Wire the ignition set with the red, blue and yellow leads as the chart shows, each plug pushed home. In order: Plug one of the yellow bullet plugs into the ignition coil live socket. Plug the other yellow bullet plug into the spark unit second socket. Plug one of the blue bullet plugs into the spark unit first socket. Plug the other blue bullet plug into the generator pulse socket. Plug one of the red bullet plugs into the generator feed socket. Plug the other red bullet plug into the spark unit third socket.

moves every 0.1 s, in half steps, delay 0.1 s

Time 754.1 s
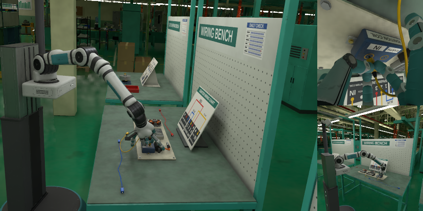C516 R500662638529584546528447580003t500499637i590471645m512506643r489505643l410471645e411555659

R497496502490500507500t500487506i513496493m496505500r503506500l487496493
R498494504485502510500t500478508i520493487m503514503r497515503l480493487
R498494504482502512500t500477509i518494488m504516504r496517504l482494488
R498494501480502514500t500485505m505514503r495514503
R498496501480502514500i506498495m503511502r497510502l494498495
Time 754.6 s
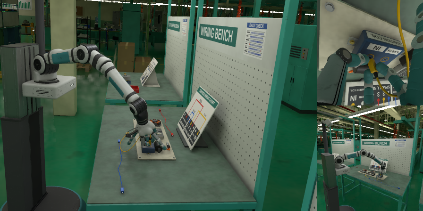C516 R499662638523590537532457585026t500480645i607465634m514516645r486516645l393465634e412551662

R499496498480502514500m501503500r499503500
R498494497480500514500r501500500
R498494497480500514500m499498500r501498500
R498494497480502514500
R498494497480502514500r500499500
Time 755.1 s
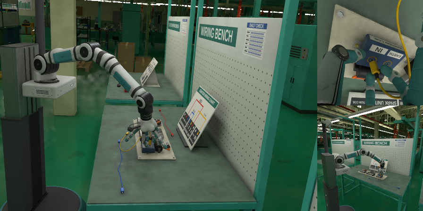C516 R499661637511598519537478590040t500473647i612463629m516523647r484523647l388463630e414549667

R498494497482502512500
R496496498488500508500
R495496496495500503500
R498490501
R501484509t500502500m499498500r501499500
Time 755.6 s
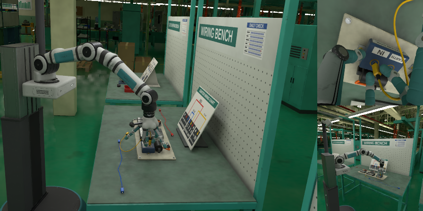C516 R498660635503600506539493592039t500473647i613463629m516522647r484522647l387463629e416549671

R503482515t500502499r501499499
R505480518t500506498i499500501m497496498r503496498l501500501
R508484519t500503500i500500499m499498500r502498500l500500499
R506490515t500504500m497496500r502497500
R501496509t500503501r502497501
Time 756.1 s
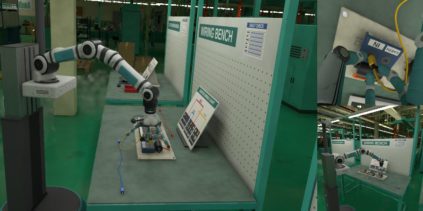C516 R500656639503600506539493592031t500478646i613463629m514519646r486520646l387463629e416546673

Rm498497500r502496500
Rt500502499i503499497m499498499r501498499l497499497
Rt500506497i502499498m496495497r503496497l498499498
Rt500502500i504499496m499498500r501499500l496499496
Rt500503501m498498501r503496501
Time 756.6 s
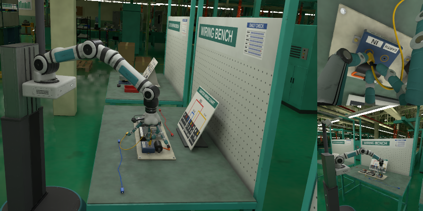C516 R500656640503600506539493592022t500482645i609464633m511515646r488516645l391464633e416546674

Ri504499496m499499502r504495502l496499496
Rt500504501m498497501r502497501
Rt500504500m497496500r503496500
Rt500503498m498497498r502497498
Rt500507496i501499499m495493496r505493496l499499499
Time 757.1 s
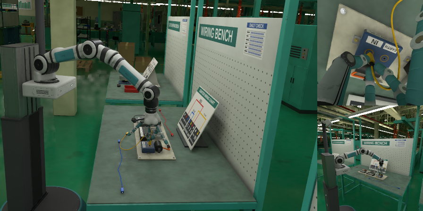C516 R500656640503600506539493592013t500487647i609465633m509512647r492512647l391465633e416546674

Rt500511494i498501502m493491494r507490494l502501502
Rt500511494i495502504m493491494r507491494l505502504
Ri494502505l506502505
Rt500507496i494502504m495494496l506502504
R498504501i494502504r505494496l506502504
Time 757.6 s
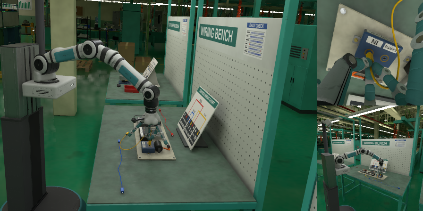C516 R500656640503600506539493592002t500492644i605466636m506507645r494507645l395466636e416546674

R497510499t500506496m495495496
R496518501i494502504m496495496l506502504
R494524502t500506497i494502504l506502504
R494526502
R493526500t500507496m495494496r505494496
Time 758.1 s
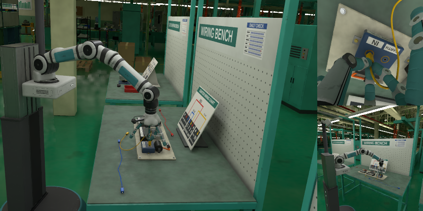C516 R500657640503600506539493592002t500492644i597469642m506507644r494507645l403469642e416547673

R493520500
R494520502
hold
Rt500507496
Rr506493496
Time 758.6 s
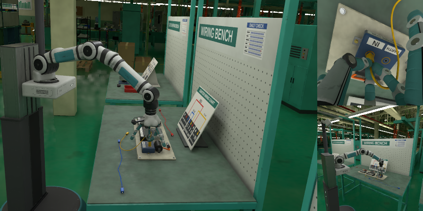C516 R501658640503600506539493592002t500492643i594470644m506507644r494507645l406470644e417548673

R494510502t500504498i504499497m496496497r504495497l496499497
R497498502t500499501i509497494m499500500r501500500l491497494
R498494504t500491503i517494487m504506502r496507502l483494487
R498490504t500494503i515495488m502504502r497505502l485495488
R497482502t500491502i511496491m504507502r495507501l489496491
R497472499t500498501m501503501r498502501
